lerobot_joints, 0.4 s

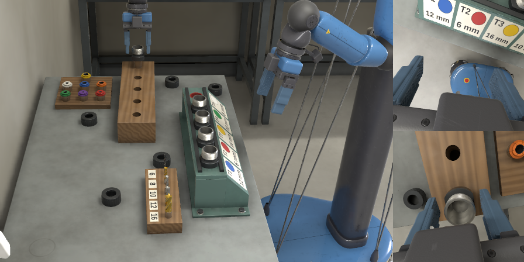R joints 15 36 51 15 -88 -95, 631 -299 139, 4 26 -97, 99 -17 0, 58. L joints 10 -13 135 0 -106 -10, 381 269 243, 28 5 -96, 0 -100 -5, 94. Torso joints 837. Base. Camera 886 1424 947, -22 -81 -54, -97 24 4
{"right_j1.pos": 14.6, "right_j2.pos": 36.3, "right_j3.pos": 50.5, "right_j4.pos": 15.0, "right_j5.pos": -88.2, "right_j6.pos": -95.3, "right_grip.pos": 62, "left_j1.pos": 10.2, "left_j2.pos": -13.1, "left_j3.pos": 135.4, "left_j4.pos": 0.1, "left_j5.pos": -105.7, "left_j6.pos": -10.3, "left_grip.pos": 100, "t1.pos": 836.6, "forward.pos": 0.0, "left.pos": 0.0, "turn_left.pos": 0.0}

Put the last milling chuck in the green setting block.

{"right_j1.pos": 14.6, "right_j2.pos": 36.7, "right_j3.pos": 47.6, "right_j4.pos": 15.0, "right_j5.pos": -85.7, "right_j6.pos": -96.0, "right_grip.pos": 32, "left_j1.pos": 10.1, "left_j2.pos": -13.1, "left_j3.pos": 135.4, "left_j4.pos": 0.1, "left_j5.pos": -105.7, "left_j6.pos": -10.3, "left_grip.pos": 100, "t1.pos": 836.5, "forward.pos": 0.0, "left.pos": 0.0, "turn_left.pos": 0.0}
